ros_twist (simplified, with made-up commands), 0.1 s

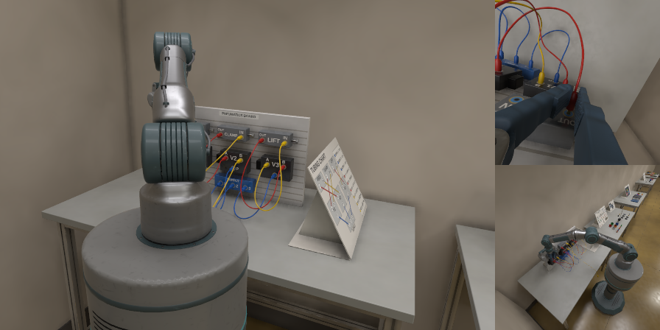R 614 449 260, 0 0 -100, -7 100 0, 11. Base. Camera -542 -455 593, 85 43 -31, 46 -89 3

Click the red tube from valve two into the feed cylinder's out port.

twist: {linear: {x: 0.018, y: 0.001, z: 0.001}, angular: {x: 0.00, y: 0.00, z: 0.00}}
gripper: {position: 0.008}
cmd_vel: {linear: {x: 0.000, y: 0.000}, angular: {z: 0.00}}
